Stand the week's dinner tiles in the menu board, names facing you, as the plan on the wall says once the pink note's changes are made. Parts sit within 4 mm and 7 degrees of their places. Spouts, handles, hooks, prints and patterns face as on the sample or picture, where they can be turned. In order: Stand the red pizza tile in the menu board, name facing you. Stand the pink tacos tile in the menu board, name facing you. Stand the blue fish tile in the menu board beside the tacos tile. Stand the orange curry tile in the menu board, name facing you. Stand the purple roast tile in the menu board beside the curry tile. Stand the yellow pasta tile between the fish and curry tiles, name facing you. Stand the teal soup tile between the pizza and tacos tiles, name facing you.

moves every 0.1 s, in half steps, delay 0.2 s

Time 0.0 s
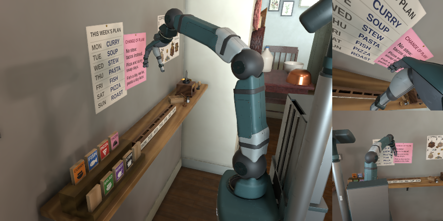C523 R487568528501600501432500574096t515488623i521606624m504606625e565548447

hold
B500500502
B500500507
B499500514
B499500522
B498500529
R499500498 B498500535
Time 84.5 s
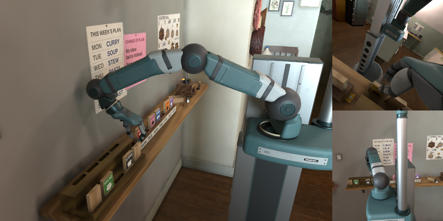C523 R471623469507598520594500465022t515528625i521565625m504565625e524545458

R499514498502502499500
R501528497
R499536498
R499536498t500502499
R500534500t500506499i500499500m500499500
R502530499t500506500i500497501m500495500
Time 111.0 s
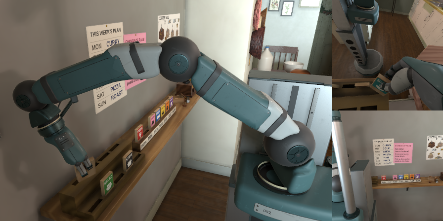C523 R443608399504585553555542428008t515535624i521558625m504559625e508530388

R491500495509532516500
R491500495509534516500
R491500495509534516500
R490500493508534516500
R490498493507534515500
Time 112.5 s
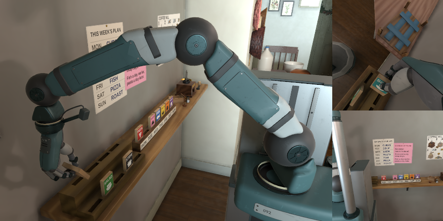C523 R436607394526581552457558431008t515535624i521558625m504559625e517521387

R491498495496536515500
R490498498496534515500
R492498497494534516500
R491498495494534516500
R492498497491534515500
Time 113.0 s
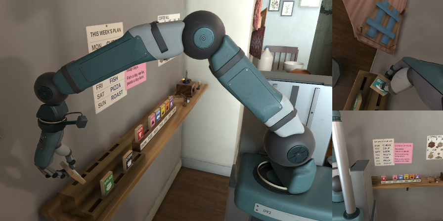C523 R433607393529588539427546450008t515535624i521558625m504559625e520517387

R492498497491534515500
R494498496491534515500
R494498496490532516500
R494498496490532516500
R497498499487532515500
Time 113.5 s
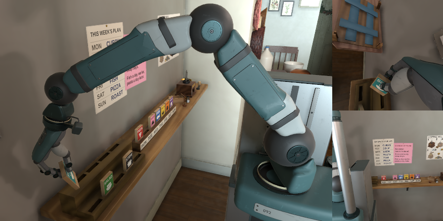C523 R431607391527593524410533471008t515535624i521558625m504559625e524514388

R501498502487532515500
R502498504487532515500
R502500504487532515500
R502500504488526512500
R503500503490520511500
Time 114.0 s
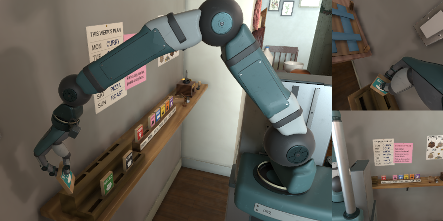C523 R431607391517599504401517499008t515535624i521558625m504559625e529511388

R501498502494512507500
hold
hold
hold
hold
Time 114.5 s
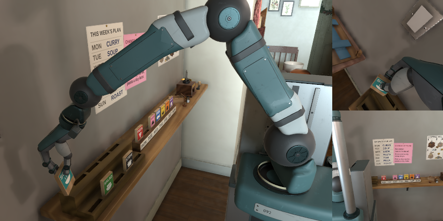C523 R431607391511599498401512508008t515535624i521558625m504559625e531509388

B496500500
B489500500
B480500500
B471500500
B463500499
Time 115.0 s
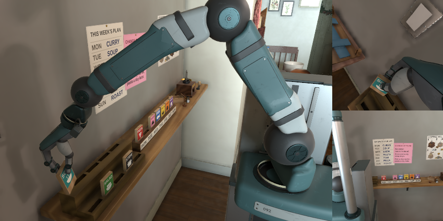C523 R433607396512599498401512508008t515535624i521558625m504559625e533509393

B457500499
B451500500
B444500500
B439500500
Rt500508498i500495499m501497498 B435500499
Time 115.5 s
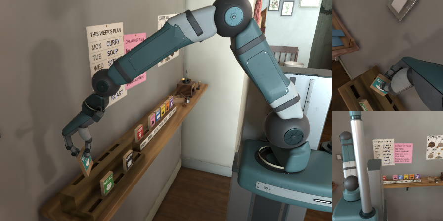C523 R442607421512599498401512508008t515535624i521558625m504559625e541509415

B432500499
B430500499
B429500500
B429500500
B429500500
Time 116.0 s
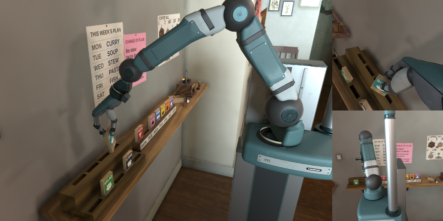C523 R455607456512599498401512509008t515535625i521558626m505559625e554509450

B431500499
B434500499
B438500499
B442500500
B448500500
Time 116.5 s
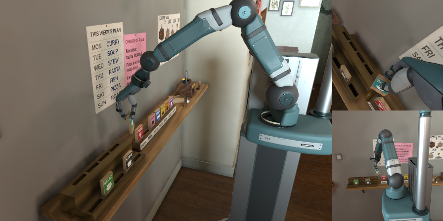C523 R466607487512599498401512509008t515535625i521558626m505559625e567509484

B454500500
B461500500
B468500500
B476500500
B485500500
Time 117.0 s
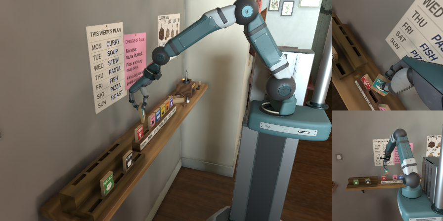C523 R474607509512599498401512509008t515535625i521558626m505559625e575509506

B493500500
hold
hold
hold
hold
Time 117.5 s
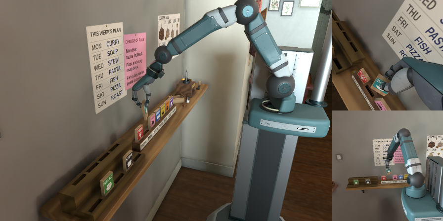C523 R476607513512599498401512509008t515535625i521558626m505559625e576509510

R502500504495510504500
R505502506490520511500t501507498i500496499m499498500
R506504508488522512500t501506498i500497499
R505504506490520511500t501505498
R503506507489520509500m500498499
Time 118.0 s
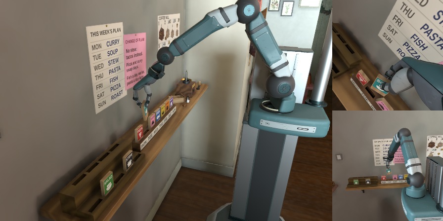C523 R476607514505599491402507519008t515535625i521558626m504559625e578508510

R503506507489518509500t501505499
R503506505491514509500
R504508505493512508500t501505499m500499500
R503512505494510505500i500497499
R502518504495508504500
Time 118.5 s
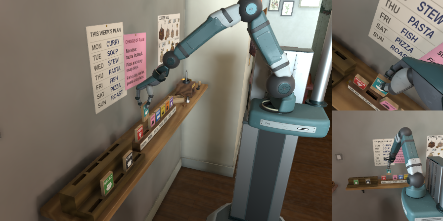C523 R477609515495598482406501534009t516535625i521558626m504559625e580507511

R501540502
R501560502
R501562502t500504499
R500550500
R500528500
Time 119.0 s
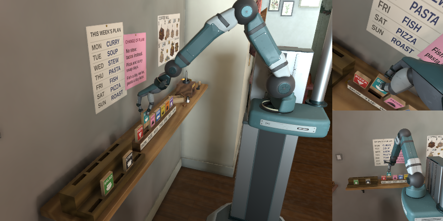C523 R477622515492598480407500537009t516535625i521558626m504559626e574511512

R500510500
hold
hold
R503500503502500504500
R504502505503500505500
R503502503
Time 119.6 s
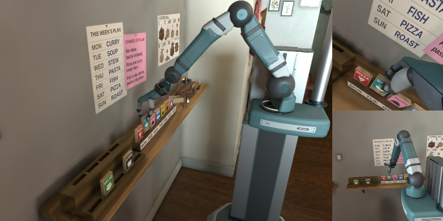C523 R477624515492598480407500537009t516535625i521558626m504559626e572512512

R503504501501500502500
R500510500
R500514500
R500516500
R500518500
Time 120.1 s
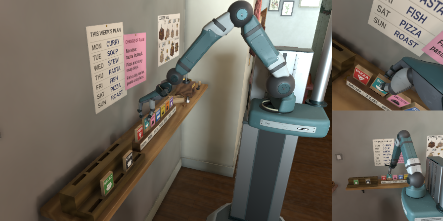C523 R477626516489598481407497536009t516535625i521558626m504559626e572513512

R500518500
R500514500
R500508500
hold
hold
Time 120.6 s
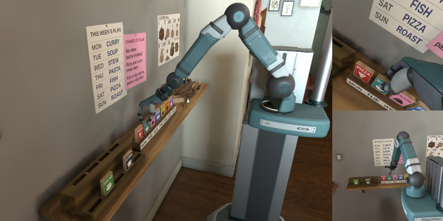C523 R477630516490598481407497536009t516535625i521558626m504559626e569515512

Rt500503499i500498499
Rt500501500i500499500m500499500
Rt500499500i500501500m500501500
Rt500497500i500503500m500504500
Rt500495500i500505500m500506500
Rt500494500i500506500
Rt500496500i500504500
hold
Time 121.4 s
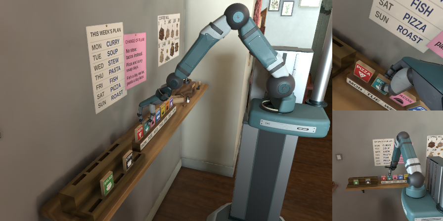C523 R477630516489598481407497536017t515531625i521562626m504563626e569515512

hold
hold
R500496500t500501500
R500478500
R500456500
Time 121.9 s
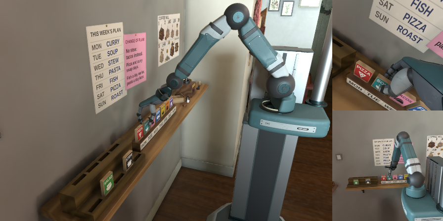C523 R477630516489598481407497536022t515528625i521565626m503565626e569514512

R502434499
R505420497
R529420496
R557430494
R582452491
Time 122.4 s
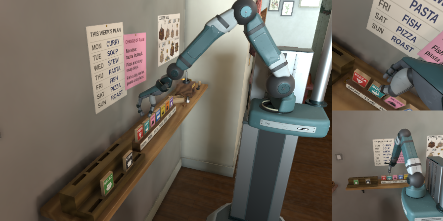C523 R478615516489598481407497536021t515529625i521565626m503565626e581507511

R596472489
R602482488
R599484490
R582486491
R558490491
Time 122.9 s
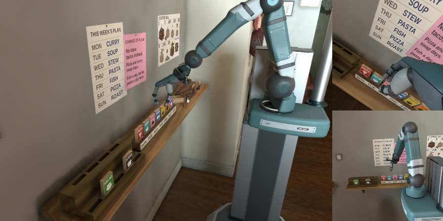C523 R504604513489598481407496537021t515529625i521565626m503565626e606498509

R529498496
R508500498
hold
hold
hold
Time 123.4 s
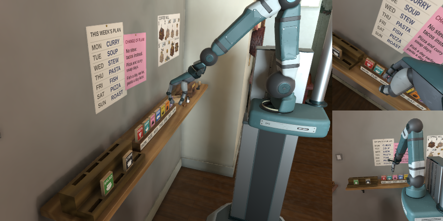C523 R512603512489598481407497536021t515529625i521565626m503565626e613497508

hold
hold
hold
hold
hold
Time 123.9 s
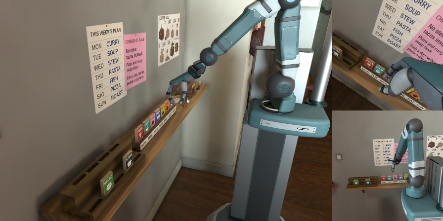C523 R512603512489598481407497536021t515529625i521565626m503565626e613497508

hold
hold
hold
hold
hold
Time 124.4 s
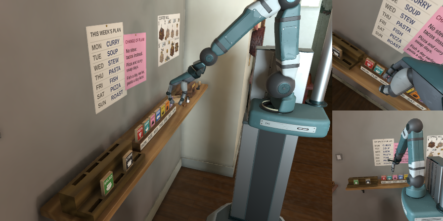C523 R512603512489598481407497536021t515529625i521565626m503565626e613497508

done
